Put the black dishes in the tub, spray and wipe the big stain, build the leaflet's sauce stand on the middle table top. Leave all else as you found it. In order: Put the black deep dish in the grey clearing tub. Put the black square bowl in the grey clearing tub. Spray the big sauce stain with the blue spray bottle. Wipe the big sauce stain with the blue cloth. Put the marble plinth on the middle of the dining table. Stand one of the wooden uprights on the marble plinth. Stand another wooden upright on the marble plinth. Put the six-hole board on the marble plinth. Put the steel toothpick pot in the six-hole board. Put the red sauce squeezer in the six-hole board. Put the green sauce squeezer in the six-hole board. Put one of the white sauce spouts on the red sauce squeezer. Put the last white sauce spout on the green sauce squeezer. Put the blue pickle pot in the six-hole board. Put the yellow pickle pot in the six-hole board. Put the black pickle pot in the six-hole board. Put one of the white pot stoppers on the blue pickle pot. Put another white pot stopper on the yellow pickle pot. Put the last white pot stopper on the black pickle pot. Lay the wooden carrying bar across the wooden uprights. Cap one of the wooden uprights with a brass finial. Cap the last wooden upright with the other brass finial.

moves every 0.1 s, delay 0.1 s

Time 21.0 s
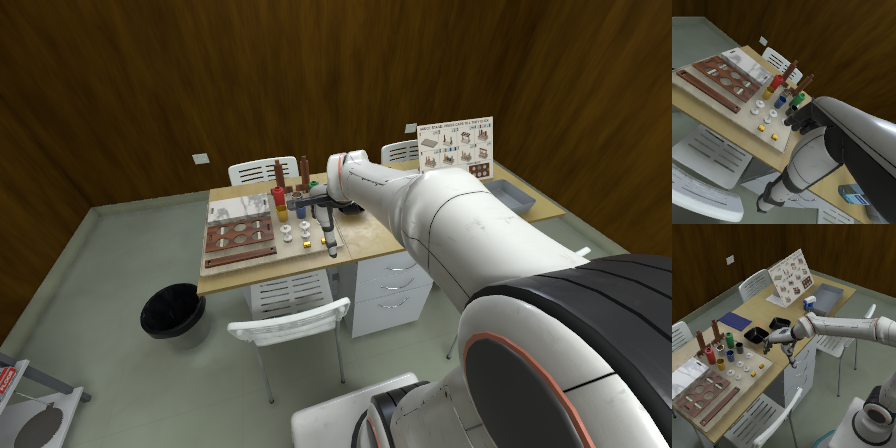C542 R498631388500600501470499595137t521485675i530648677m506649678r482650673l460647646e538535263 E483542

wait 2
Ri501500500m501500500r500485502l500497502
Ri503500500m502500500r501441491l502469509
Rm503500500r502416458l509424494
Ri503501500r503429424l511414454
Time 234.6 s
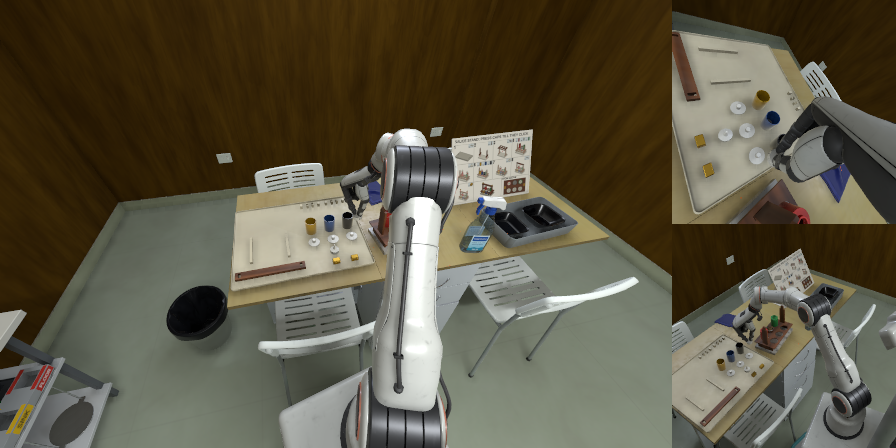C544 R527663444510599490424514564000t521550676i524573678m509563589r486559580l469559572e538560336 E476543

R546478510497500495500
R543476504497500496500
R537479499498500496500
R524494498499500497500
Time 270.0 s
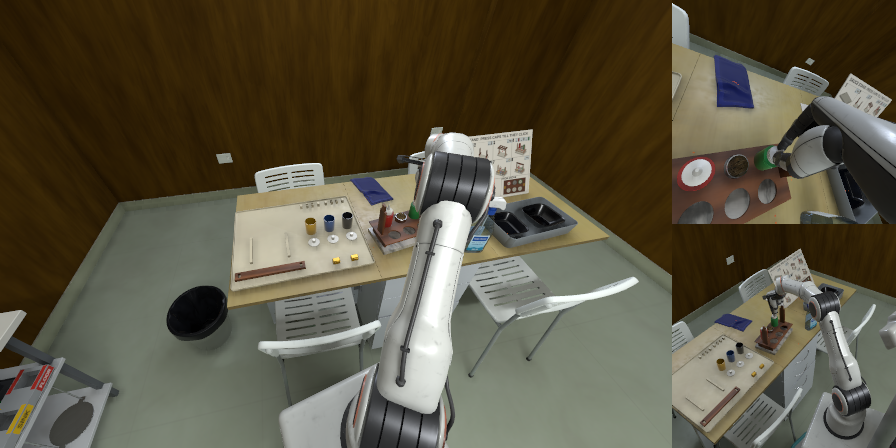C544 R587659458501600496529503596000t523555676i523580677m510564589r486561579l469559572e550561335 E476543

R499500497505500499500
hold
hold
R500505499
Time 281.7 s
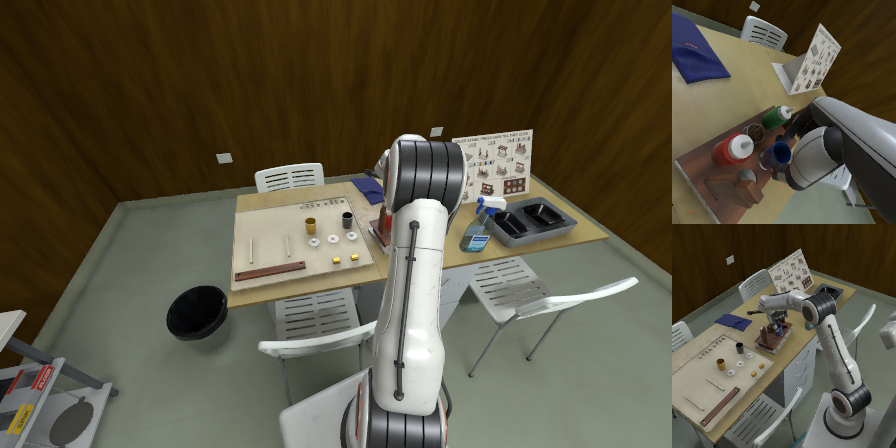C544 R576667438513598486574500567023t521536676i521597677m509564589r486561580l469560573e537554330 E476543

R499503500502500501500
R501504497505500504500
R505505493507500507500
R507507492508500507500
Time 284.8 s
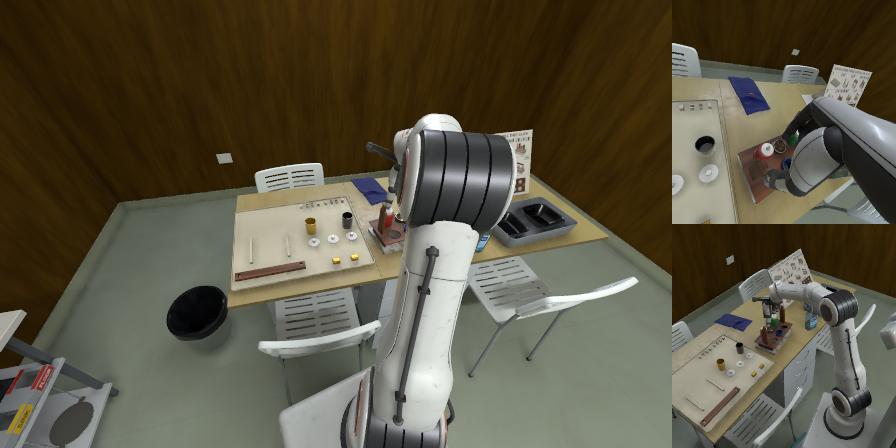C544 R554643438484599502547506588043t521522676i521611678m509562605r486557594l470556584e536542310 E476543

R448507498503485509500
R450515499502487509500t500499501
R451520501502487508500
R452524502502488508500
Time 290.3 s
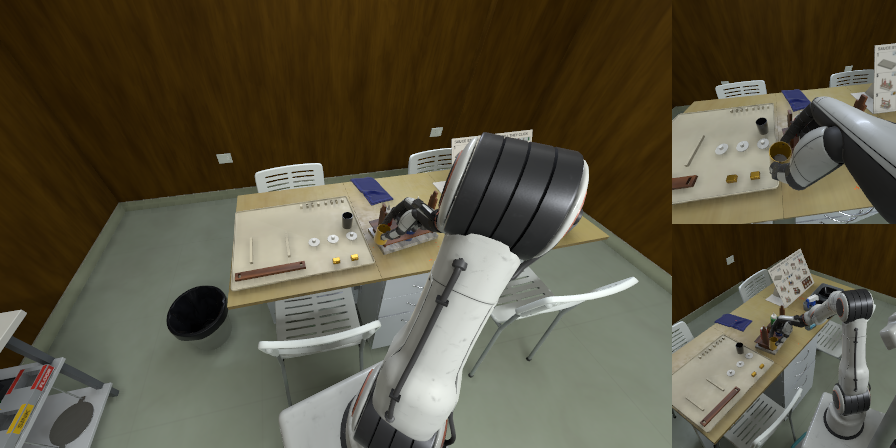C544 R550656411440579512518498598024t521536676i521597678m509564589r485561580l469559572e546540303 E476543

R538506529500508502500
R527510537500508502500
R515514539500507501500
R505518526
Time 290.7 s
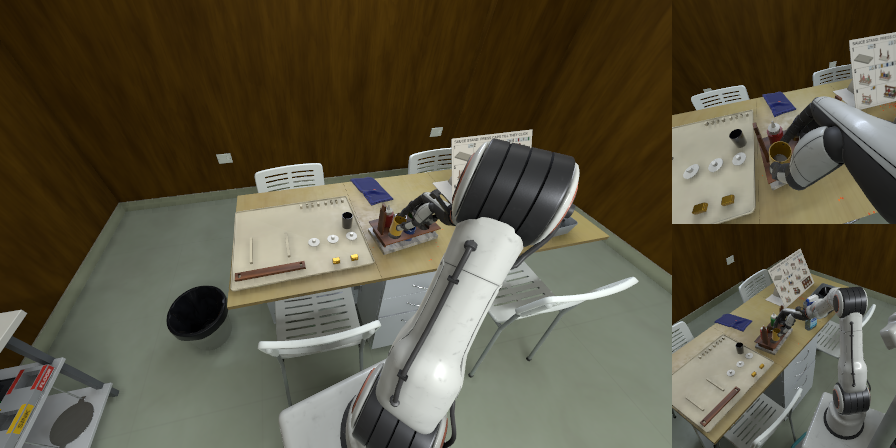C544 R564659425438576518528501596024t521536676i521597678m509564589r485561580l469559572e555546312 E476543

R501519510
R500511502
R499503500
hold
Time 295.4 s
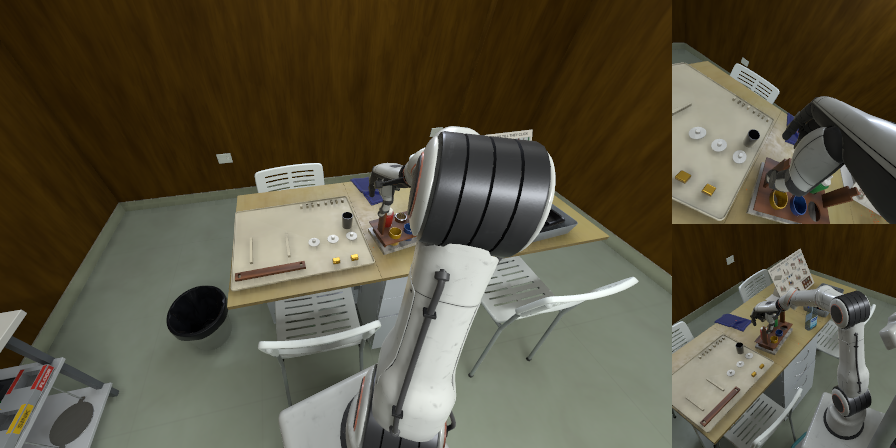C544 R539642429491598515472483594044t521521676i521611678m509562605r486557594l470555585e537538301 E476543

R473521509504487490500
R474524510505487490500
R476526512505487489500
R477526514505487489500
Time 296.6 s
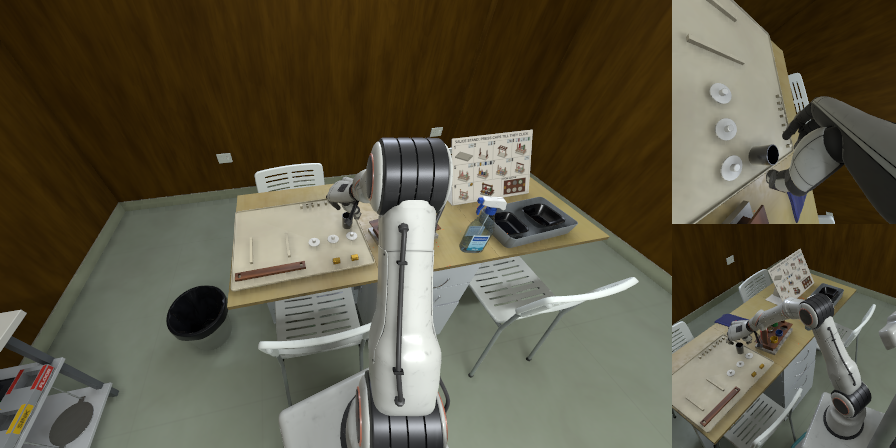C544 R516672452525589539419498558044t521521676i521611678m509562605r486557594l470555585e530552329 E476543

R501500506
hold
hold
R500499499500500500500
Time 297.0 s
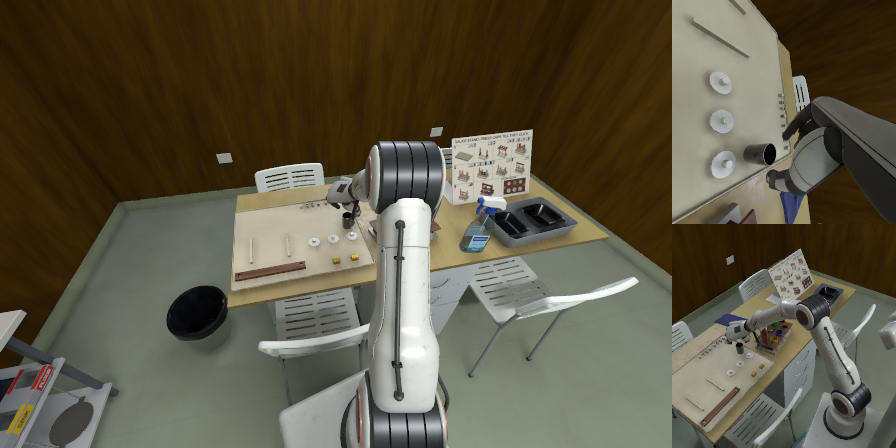C544 R516674456526587542416499554044t521521676i521611678m509562605r486557594l470555585e530555332 E476543

hold
hold
R501508499t500504500i500497500
R501517498t500506500i500495500
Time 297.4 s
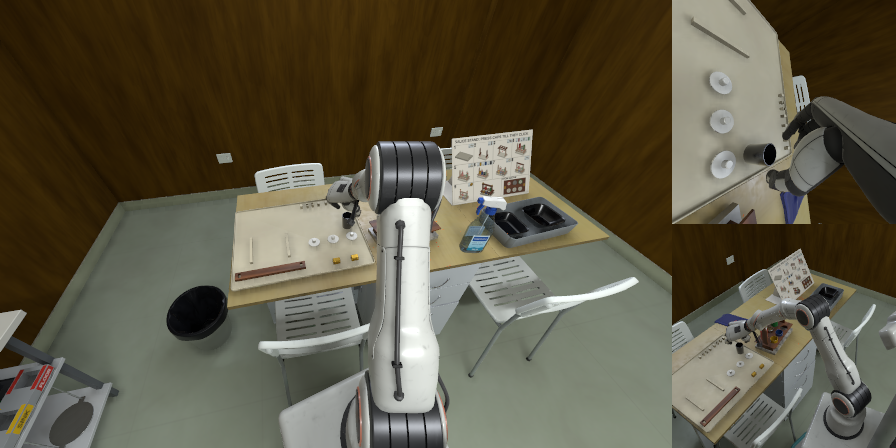C544 R516674456526587542416500554044t521521676i521611678m509562605r486557594l470555585e530555332 E476543

R501519498i500495500
R500513499t500505500i500495500
R500507498t500504500i500495500
Rt500504500i500495500
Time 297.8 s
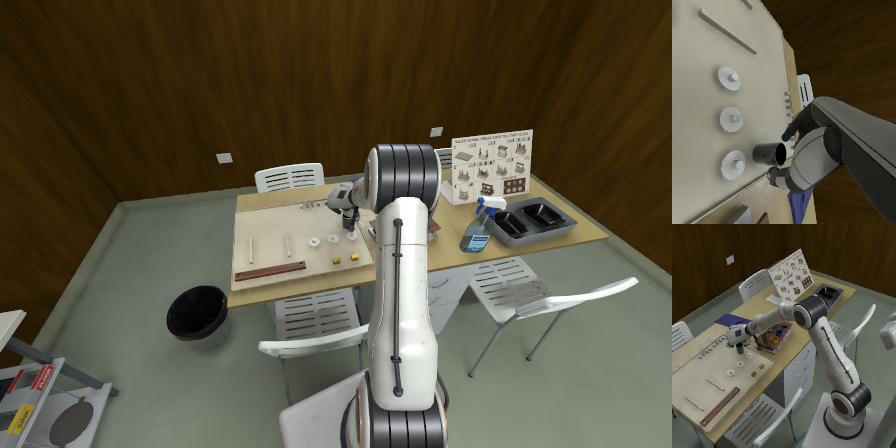C544 R517681456526587542416500554036t521527677i521606678m509562605r486557594l470555585e530558335 E476543

Rt500504500i500495500
Rt500504500i500495500
Rt500504500i500495500
Rt500504500i500495500
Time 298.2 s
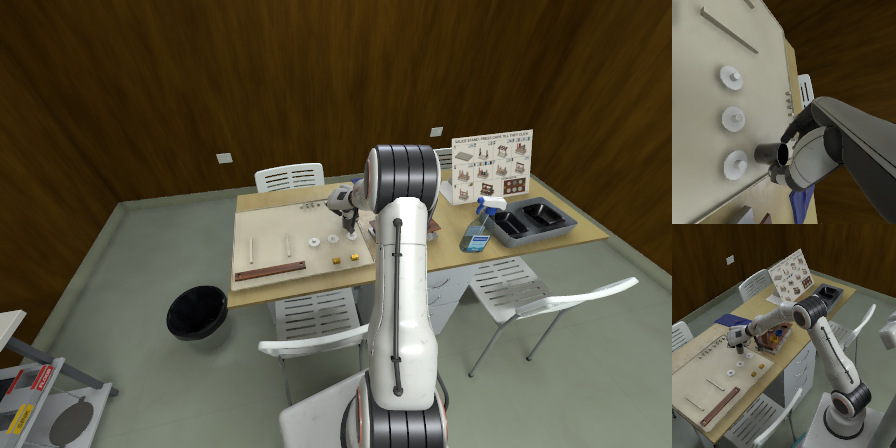C544 R517682455526587542416500554028t521532677i522600678m509562605r486557594l470555585e530558335 E476543

Rt500499500i500495500
Rt500505499i500494499m500500499r500500499l500500499
Rt501513497i501488497m500500496r500500496l501501497
R501497500t502520495i502483495m500500495l501501496
R501484499m500500495r500500496l501501496
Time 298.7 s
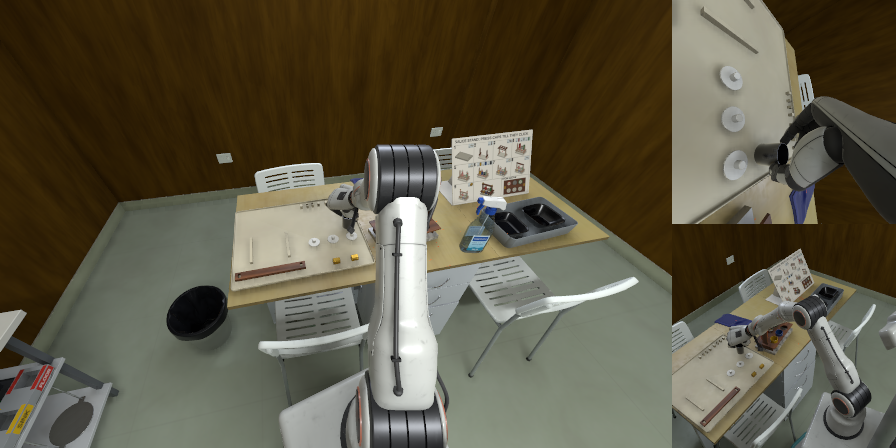C544 R517682455526587542416500554024t521534676i522596678m509562602r486557591l470556583e530558335 E476543

R502469499t501520496i502482496m500500495r500500496l501501496
R506457497501500499500t501519496m500500496r500500496
R512451495501499498500m500500496r500501496l500501497
R519450493501499499500i503481495m500500496r500501496l500500497
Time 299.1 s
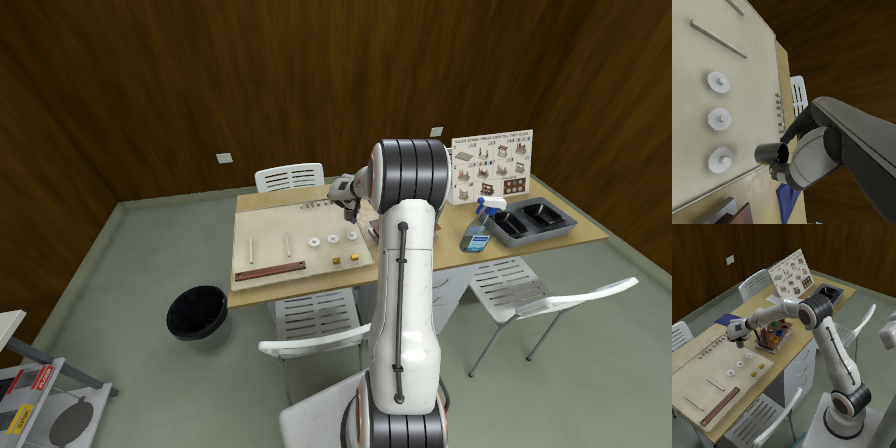C544 R519668455527586543415500553023t522536676i521596678m510562596r486557587l470557578e531553329 E476543

R525454491m500500496r500501496l500501497
R531459490500500499500m500500496r499501496l500501497
R536462490
R542467489500500499500m500501497r499502498l500501498
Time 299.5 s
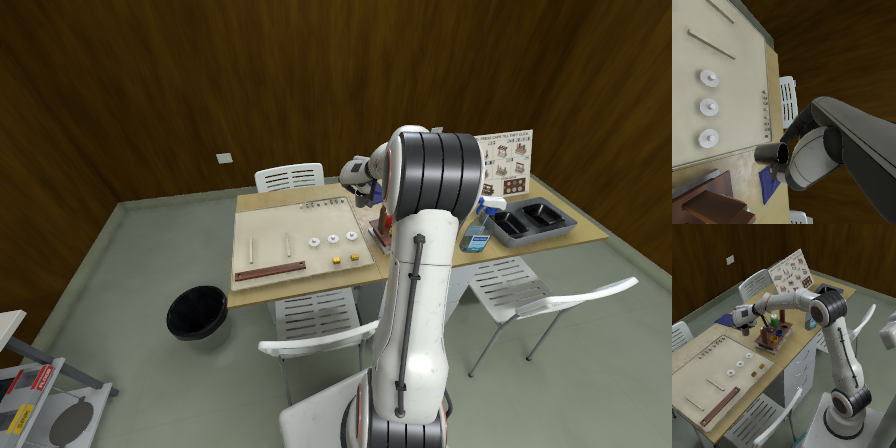C544 R530648452528585545415500552023t522535676i522596678m510562591r486558582l470558574e534545318 E476543

R546472489
R548481488500500498500
R550488488m500501500r500502499
R551497489499500498500
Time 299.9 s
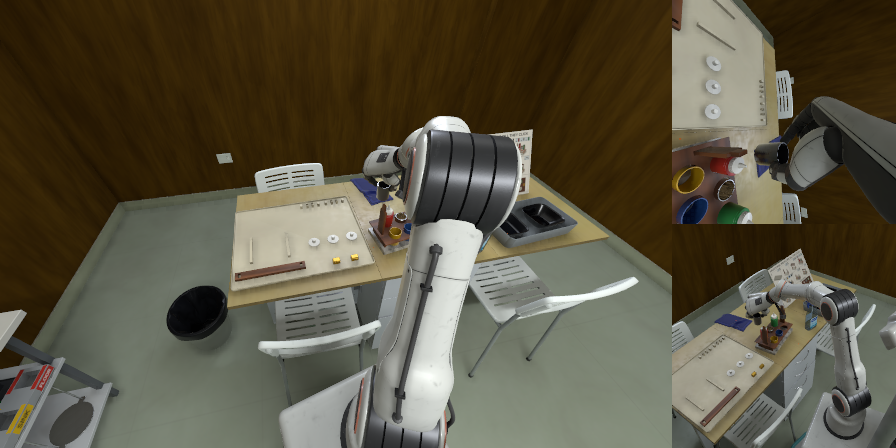C544 R550637447529584546415501552023t522535676i522596678m510563589r486559580l469559573e539542311 E476543

R552505490499501496500
R549516491500501495500
R545523492500501496500
R542530493500501495500
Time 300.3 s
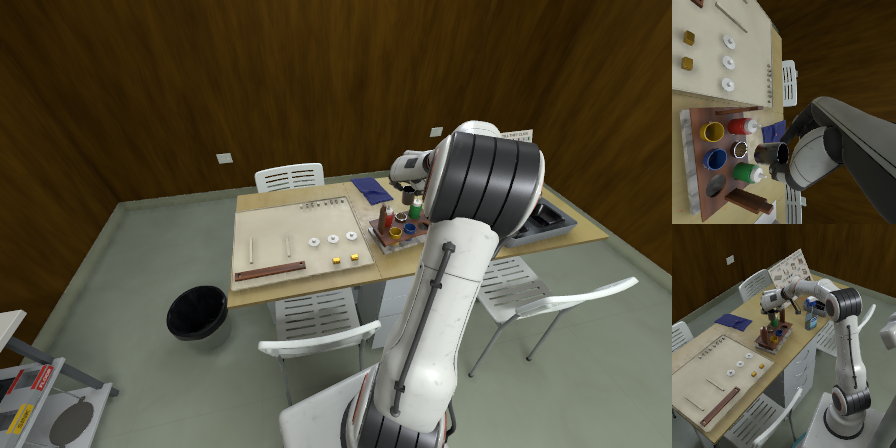C544 R573641443533583546415505552023t522535676i522596678m510564589r486561580l469559573e545543312 E476543

R539535495500501494500
R532538496500501495500
R525537496501501496500
R513531497501501497500
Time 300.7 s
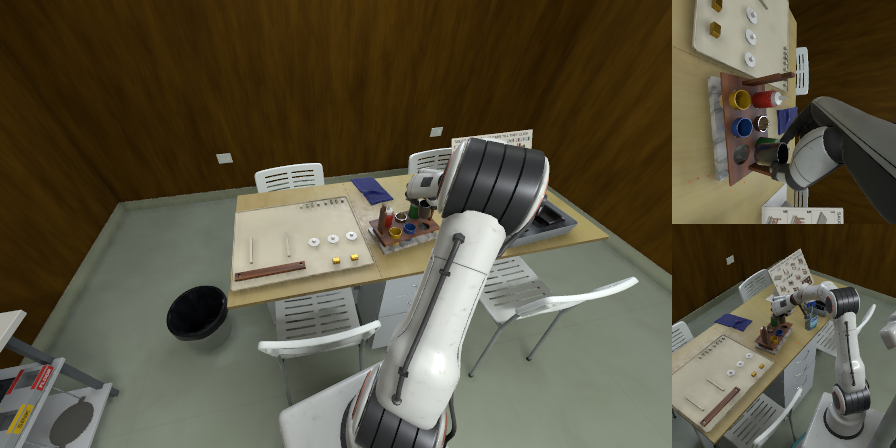C544 R589657442539580545416510553023t522535676i522596678m510564589r486561580l469559573e552548318 E476543

R503522498
R499511499
hold
R499498499
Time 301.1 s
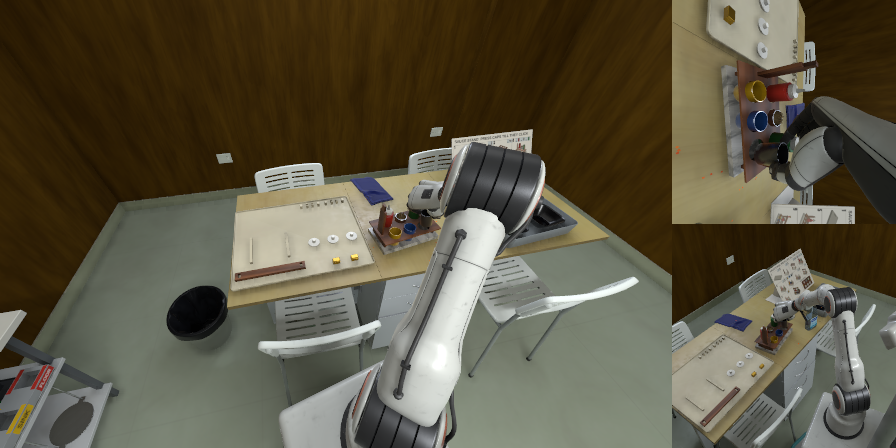C544 R592666441540579545417512554023t522535676i522596678m510564589r486561580l469559573e555551321 E476543

hold
R499499499
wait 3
R499498499
hold
hold
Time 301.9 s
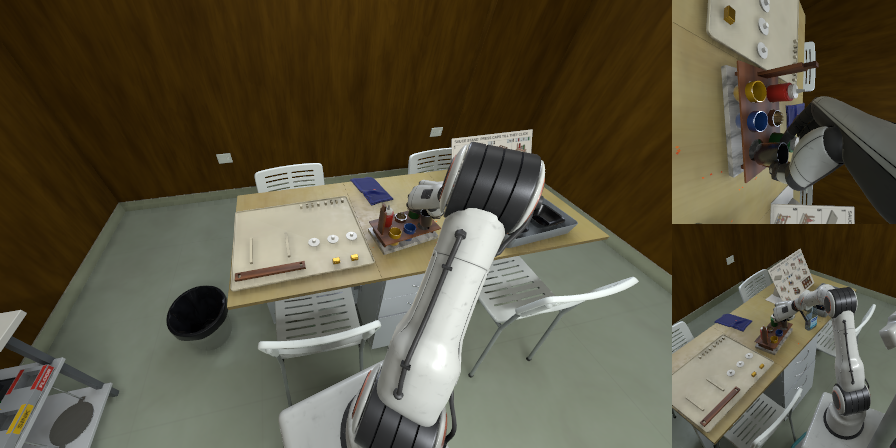C544 R591666441541579545417512554023t522535676i522596678m510564589r486561580l469559573e555551321 E476543

hold
R497499498
R495500497501499501500
R496502497
R499505498
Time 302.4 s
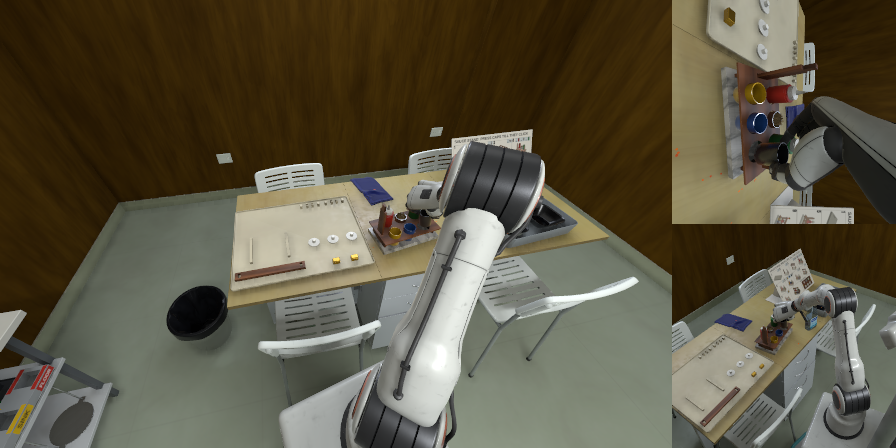C544 R590666441540579546416511554023t522535676i522596678m510564589r486561580l469559573e554551321 E476543

R499505499
R498503499
R497502498
R498503498500500502500
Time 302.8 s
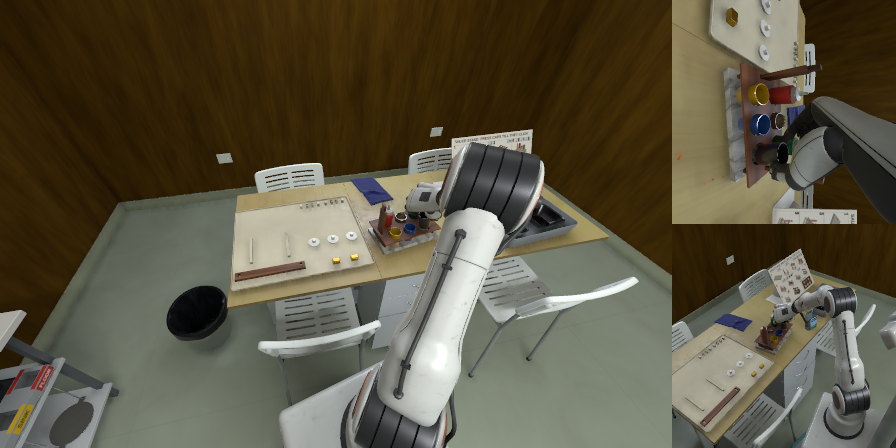C544 R590668441539579546416510554023t522535676i522596678m510564589r486561580l469559573e555552322 E476543

R502503499499500506500
R506504501498500510500
R507507501498500510500
R507510501498500509500
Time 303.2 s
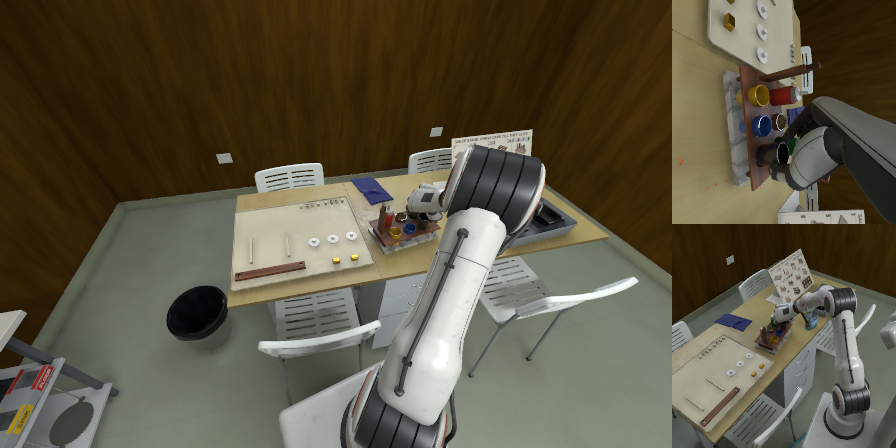C544 R590670441533583545416505553023t521535676i522596678m510564589r486561580l469559573e558554324 E476543

R504512500499500505500
R502514499
R499512499
R499508499
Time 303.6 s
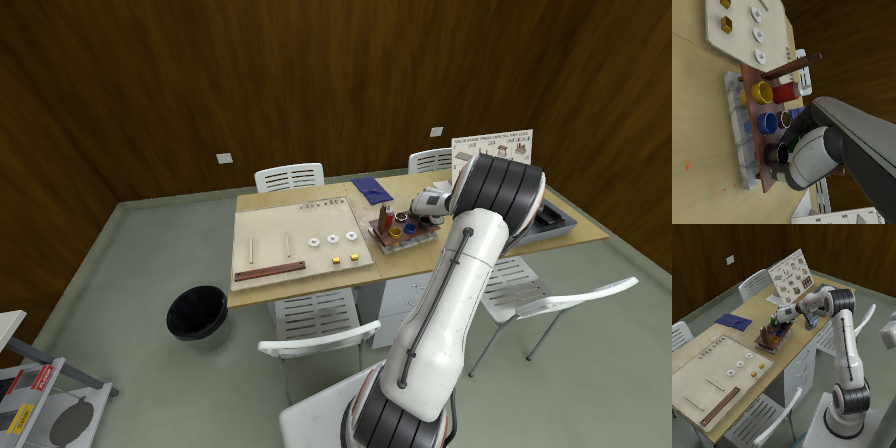C544 R592676441526587543415498553023t521535676i522596678m510564589r486561580l469559573e562559327 E476543

R499503499
hold
hold
R500499499t501513497i502486496
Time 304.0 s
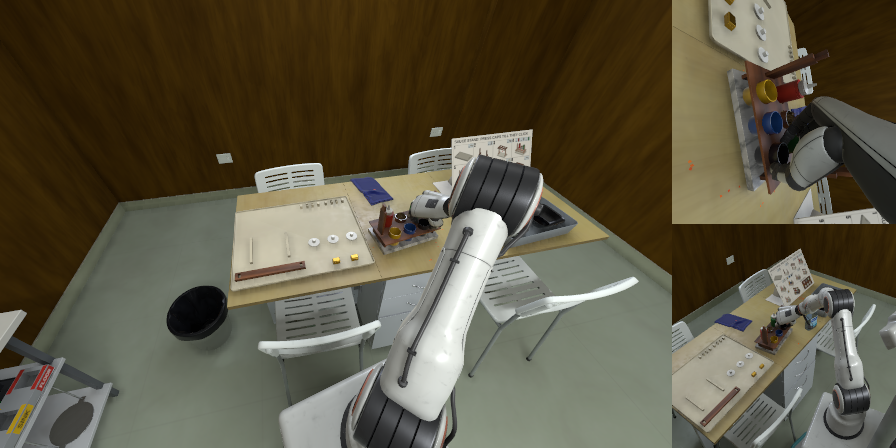C544 R592678441526586543416499554023t521536676i522596678m510564589r486561580l469559573e562560328 E476543

Rt500505499i500495499
Rt500499500i500501500
Rt500499500i500501500
Rt500498500i500501500
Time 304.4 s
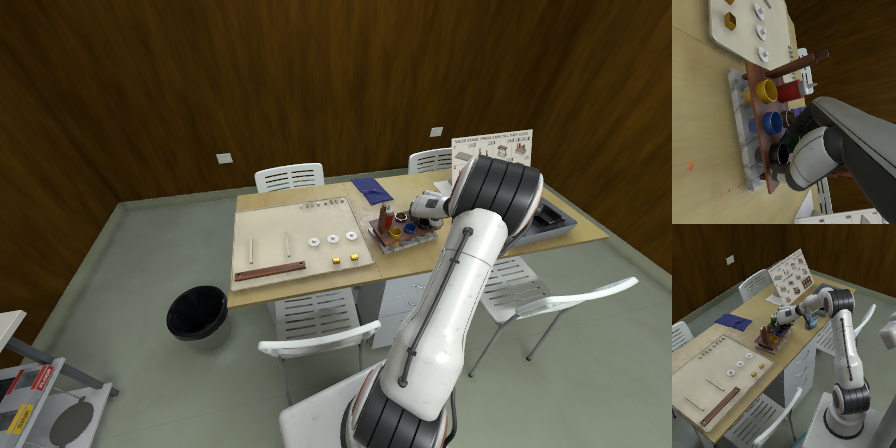C544 R592678441526586543416499553026t520534676i521598678m510564589r486561580l469559573e562560328 E476543

R499496499t500498500i500502500
R499485499t500494500i500506500m500499502r500499502l500499502
R497472499500500501500t501493500i500507500m500499508r500498506l501498505
R486464497499501501500t501495501m500497510r500498505l500498504
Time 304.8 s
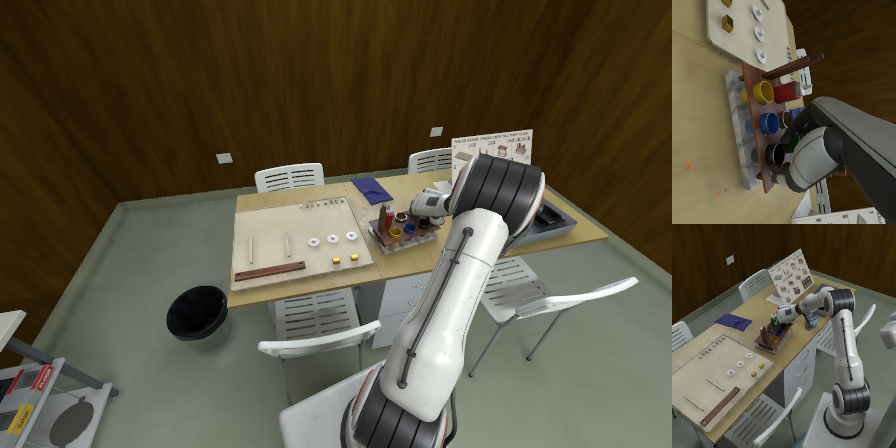C544 R592674441526586543416498553031t520530676i521602678m510563591r486560581l469558574e562559327 E476543

R473464495498501502500m499498510r500498509l501498507
R463465493498501502500m499500508l501499506
R458467493498501502500t500501500r500499507l501499506
R456468493497502503500r500500503
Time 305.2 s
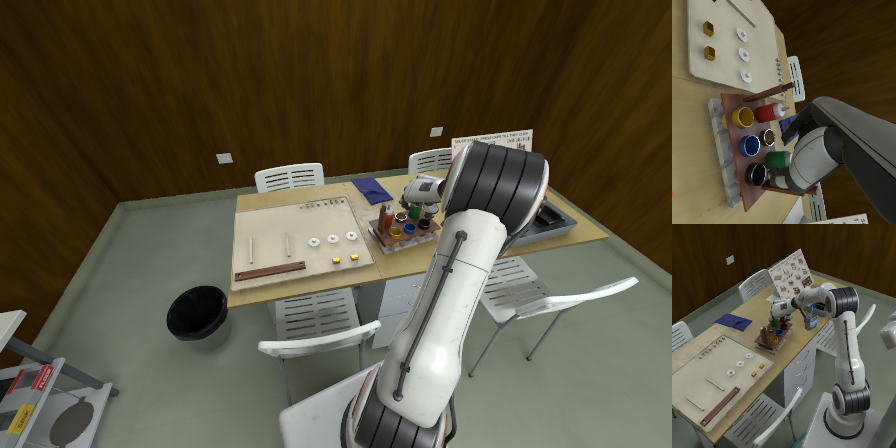C544 R579659439524588541416498555036t521526677i521606678m509561603r486557591l470556582e554550320 E476543

R456469492497502503500m500500502r500500502
R457471493497501503500
R456472493497501503500
R454475494497501504500
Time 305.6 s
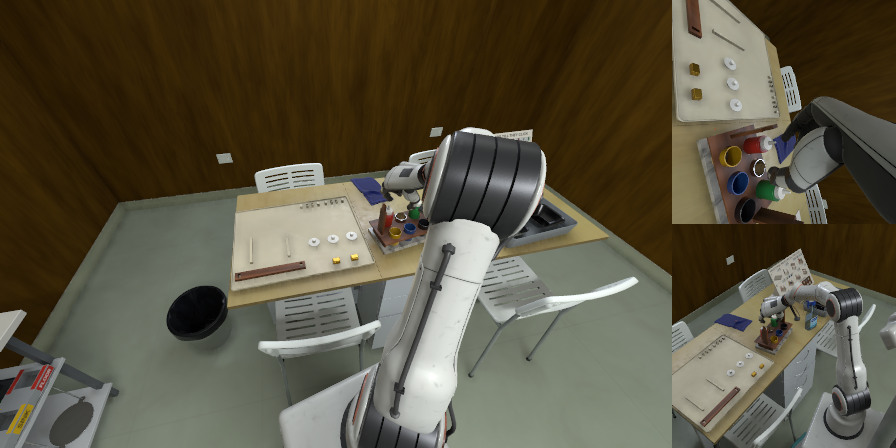C544 R560646436522590537418497557036t521527677i522606678m509561605r486557593l470555584e544543311 E476543

R451481495496502504500
R451495498495503504500
R452508500494503505500
R456522501493504506500
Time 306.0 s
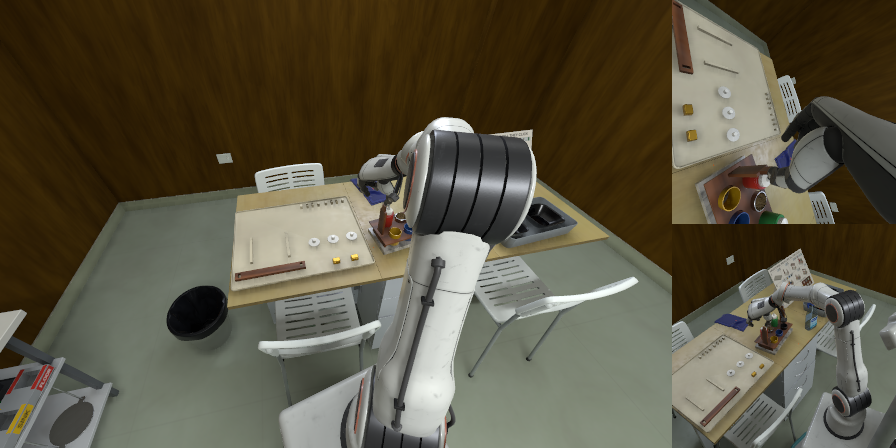C544 R538641434518594530421496561036t521527677i522606678m509561605r486557593l470555584e537540306 E476543

R461531502493505507500l500500501
R465538502493504507500
R468540503493504506500
R469541503493505506500l501500500
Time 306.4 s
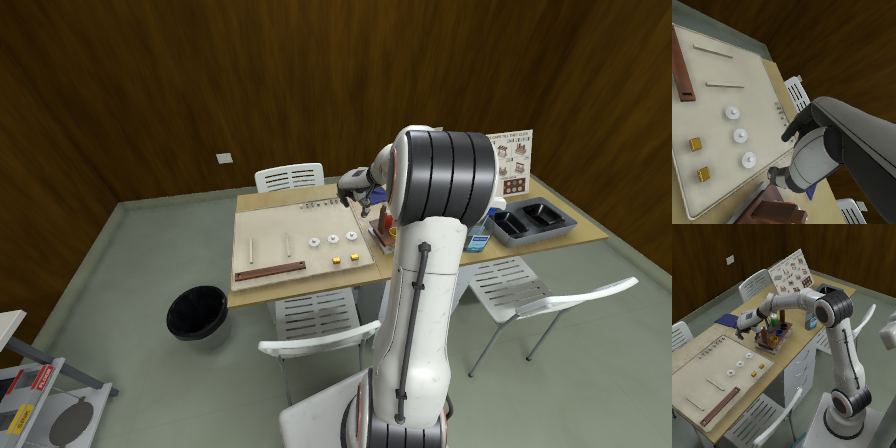C544 R521656434511598517425497566036t521527677i522606678m509561605r486557594l469555585e534543313 E476543

R470541503493505507500
R472541503493504506500
R475538503494504506500
R481529502496503505500
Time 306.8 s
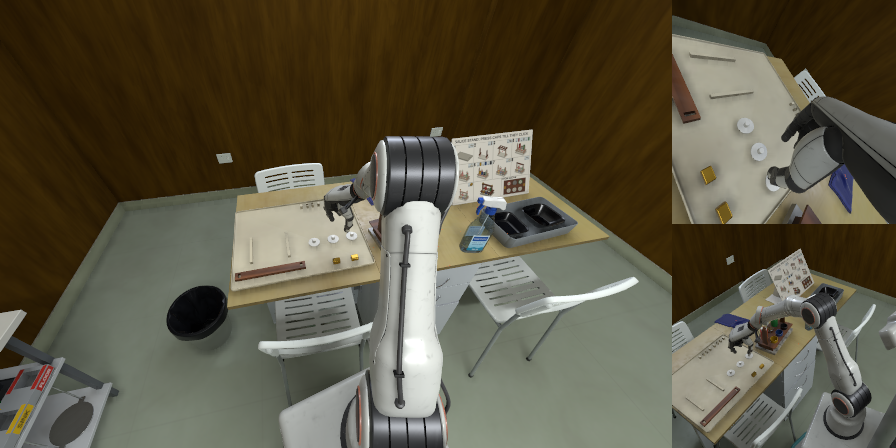C544 R507674435504600504430500572036t521527677i522606678m509561605r486557594l470555585e531550326 E476543

R488520501497502503500
R494509500499501502500
hold
hold
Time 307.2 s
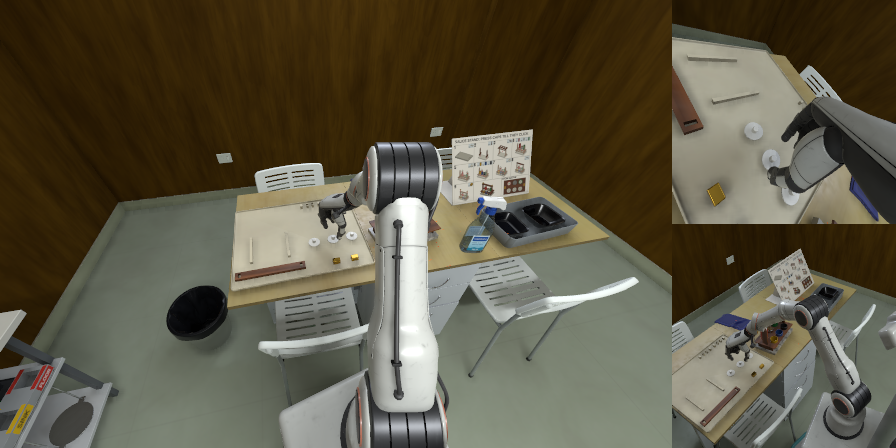C544 R502682435500600500432500574036t521527677i522606678m509561605r486557594l470555585e530555332 E476543

hold
hold
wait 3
R501500499
hold
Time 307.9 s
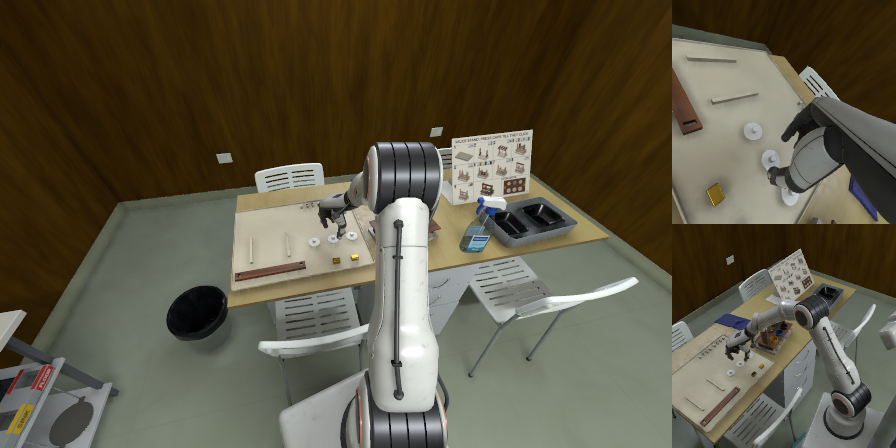C544 R502682435500600500432500574036t521527677i522606678m509561605r486557594l470555585e530555332 E476543

hold
hold
R500502499t500506500i500494500
R500505499
R501507499t500506500i500494500
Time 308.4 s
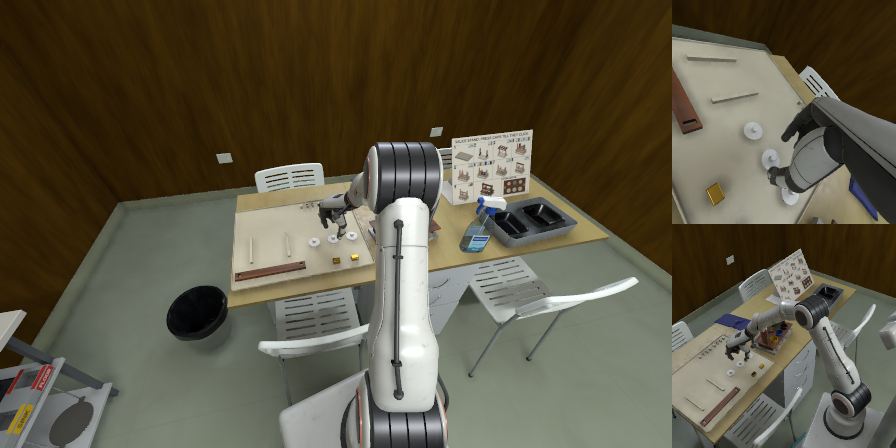C544 R502683436500600500432500574034t521528677i522605678m509561605r486557594l470555585e530556333 E476543

R501508499t500505500i499494500
R501508498t500505500i499494500
R501507498t500505500i500493500
R501505499t500505500i500493500
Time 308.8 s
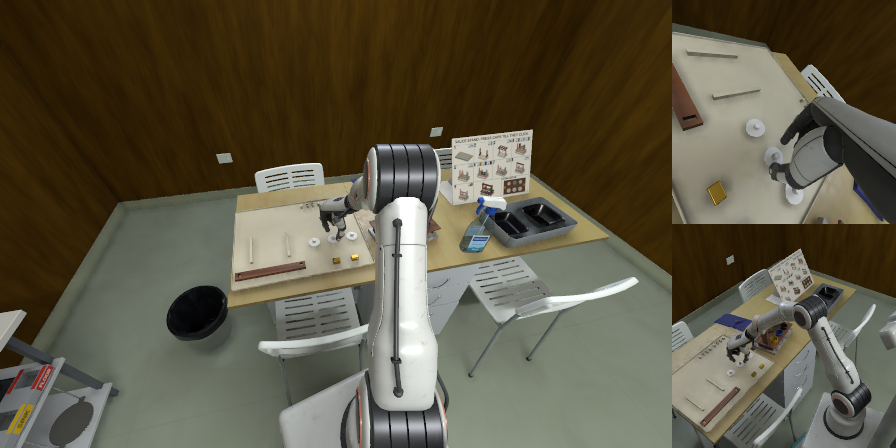C544 R503686435499600500432500574023t521536677i521598679m509561605r486557594l470555585e530557334 E476543

R501505499t500505500i500493500
R501504499t500506499i500493499
R501503499t500505499i501492499
R500501499t500505500i501493500
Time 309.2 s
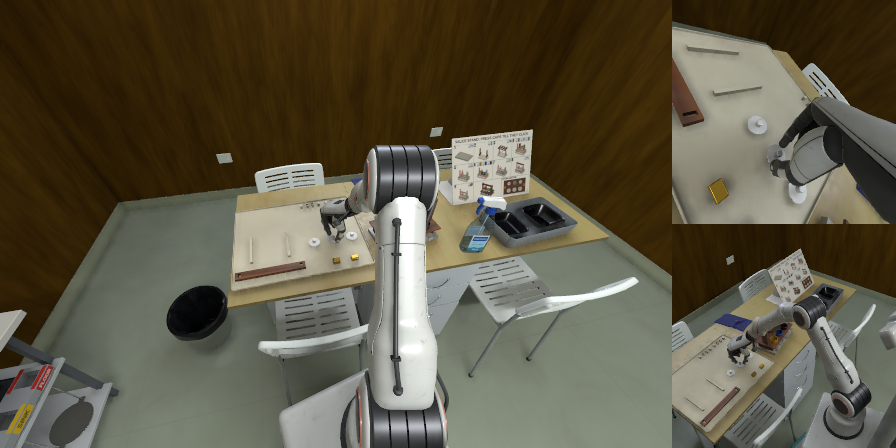C544 R503689435500600500432500574012t521542677i522589679m509561605r486557594l470555585e530558335 E476543

R500500499
Rt500503500i501495500
Rt500505500i501493500
Rt500505500
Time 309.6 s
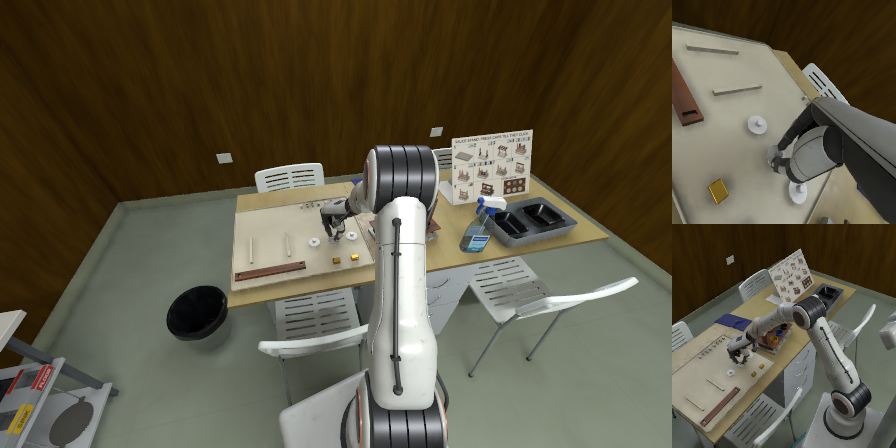C544 R503689435499600500432499574005t522547677i523583679m509562606r486557594l470555585e530558336 E476543

Rt499500500i501493500
Rt500505498i500494498
Rt501512496i502488495m500500496r500500497l500501497
Rt502520494i503484493m500499495r500500496l501500496
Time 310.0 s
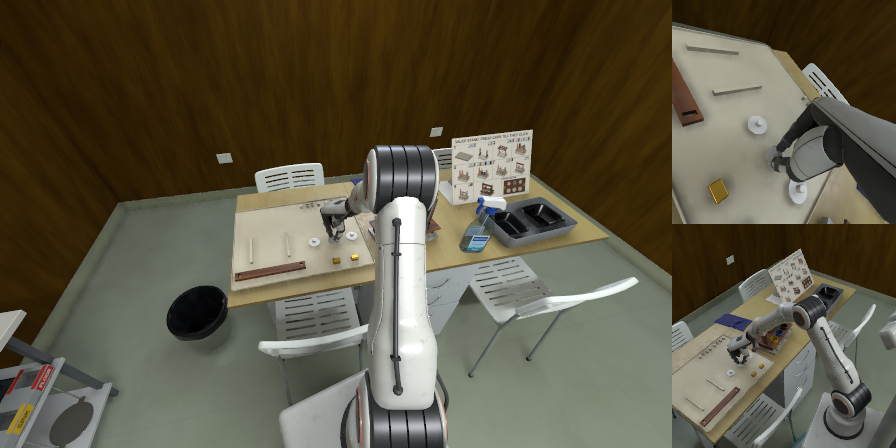C544 R503689435499600500432499574002t521547677i523578680m509562606r486557594l470555585e530558336 E476543

R501498499t502520494i503483493r500500496l501501496
R503486500m500500495r500500496l501501496
R507473504i502482493m500500495r500500496
R520467512r500501496l500501497
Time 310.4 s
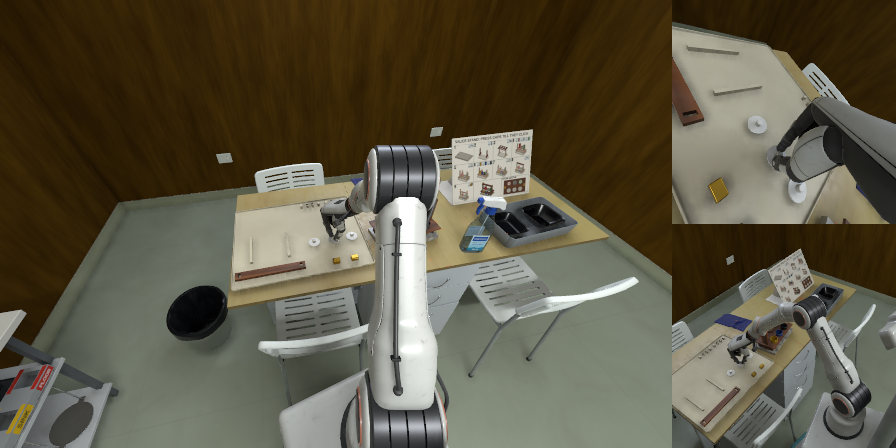C544 R503687435499600500432500574000t521549676i523578678m509561600r486557589l470557580e530557335 E476543

R532469519m500500496r500501496l500501497
R538469521499500500500m500500496r500501496l500501497
R539467519499500499500
R539465514499501499500m500501496r499501497l500501497
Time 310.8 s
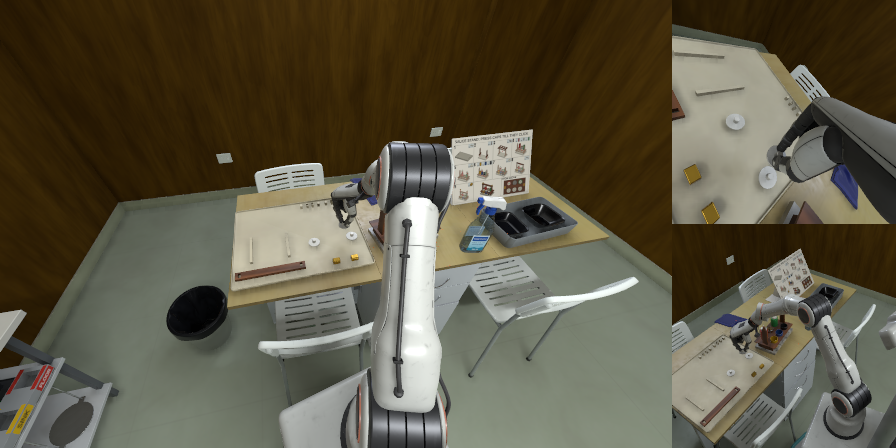C544 R515673443500600500432500574000t521549676i523578678m509561594r486558584l470558576e535556333 E476543

R539464511499501499500
R540464508498500498500m500501497r499502498l500501498
R541466504m500502498r500502498
R543470499498500498500
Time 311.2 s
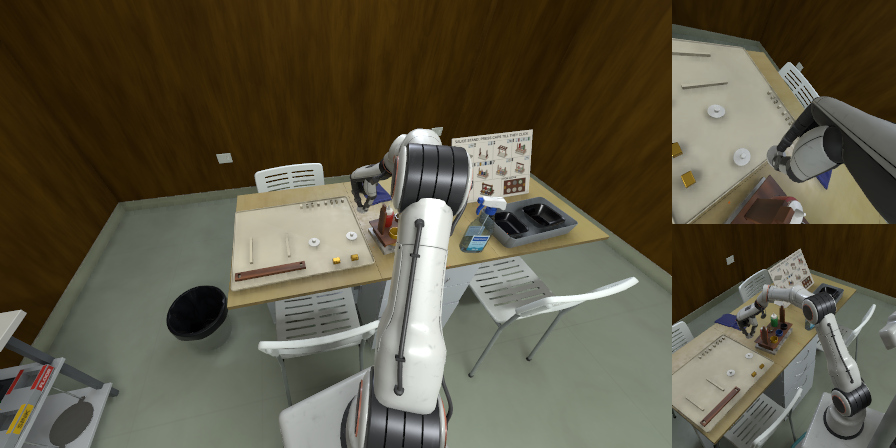C544 R533658448501600498433502574000t521549676i523578678m509563591r486559581l469559573e541557333 E476543

R547475495497500497500
R548486490496500497500
R548498486496500497500
R545512483496500496500
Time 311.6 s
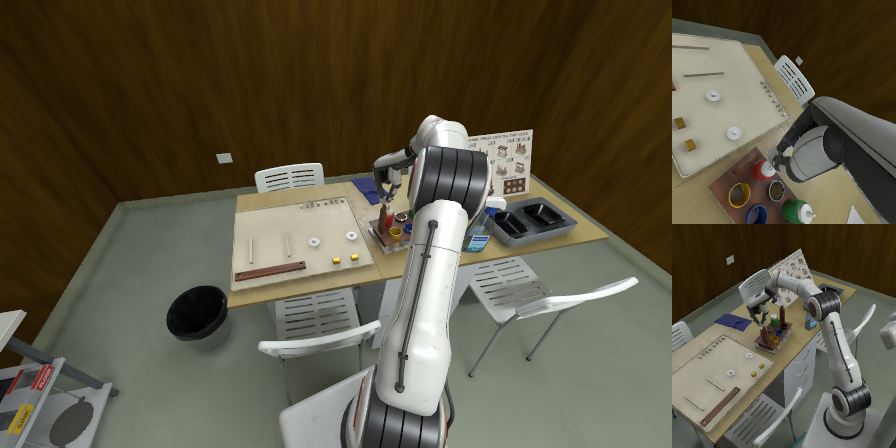C544 R553648446505600494433507574001t521549676i523578678m509564589r486560580l469559573e548558332 E476543

R542523482496500496500
R535530483496499497500
R529533485497499497500
R516530490
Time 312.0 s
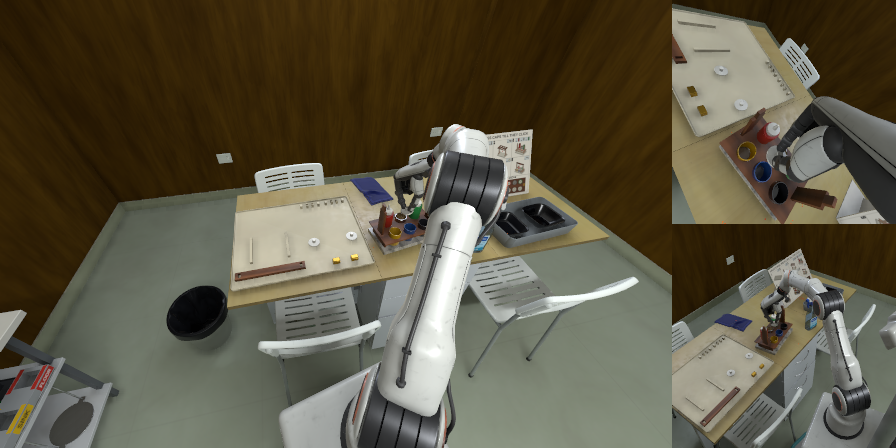C544 R572657439509599489433514573001t521549676i523578678m509564589r486560580l469559573e555561333 E476543

R504521496
R500511498
R499502499500500499500
hold
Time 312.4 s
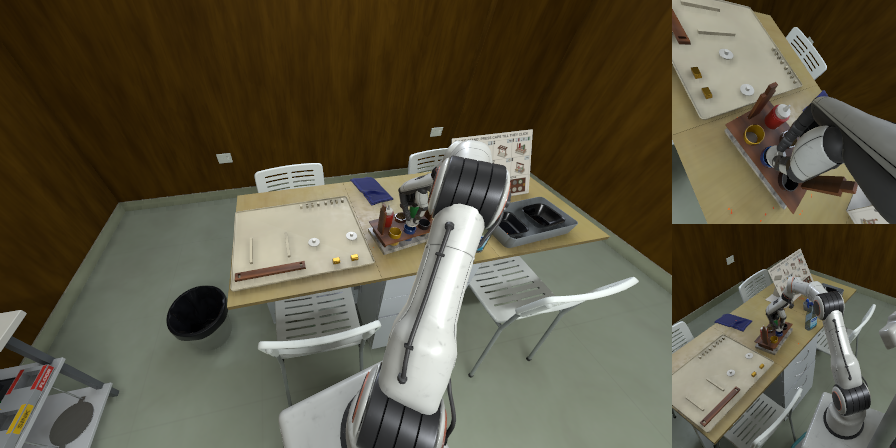C544 R577667437510599488433516573001t521549676i523578678m509564589r486560580l469559573e557564335 E476543

hold
hold
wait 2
R499498498
hold
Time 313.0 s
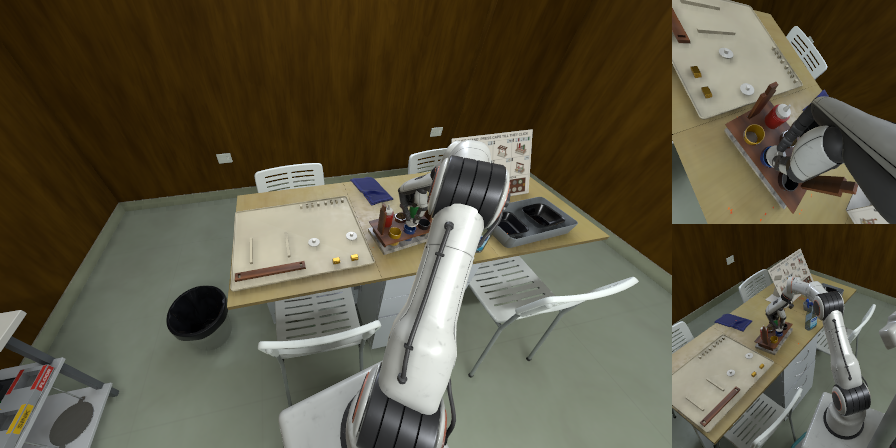C544 R577667437511599487433517573001t521549676i523578678m509564589r486560580l469559573e557564335 E476543

hold
hold
R499505501496500501500
R499510504492500502500
R498509503494500501500
